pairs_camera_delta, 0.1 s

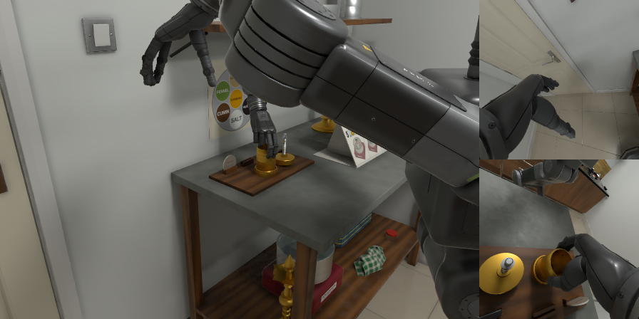R 93 -28 1210, 0 93 37, 27 36 -89, 57, tips 15 10 124, 25 81 125, 7 83 124, -10 43 56, -22 42 51. L -109 -154 683, 0 92 38, 97 9 -23, 96, tips 15 12 123, 21 -106 124, 4 -106 125, -13 -107 122, -28 -104 102. Base. Camera 530, 0 -92 -38

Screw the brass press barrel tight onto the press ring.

R: position x=-1 y=+13 z=+5 rotation rx=+0.4 ry=+4.7 rz=+1.7 grip=-15 thumb thumb_x=+6 thumb_y=+61 thumb_z=-26 index index_x=-4 index_y=-32 index_z=-7 middle middle_x=-1 middle_y=-31 middle_z=-9 ring ring_x=+0 ring_y=+0 ring_z=+0 little little_x=+0 little_y=+0 little_z=+0 | L: position x=-1 y=+0 z=+1 rotation rx=-0.1 ry=+0.0 rz=+0.0 | base forward=+0 left=+0 turn_left=+0.0
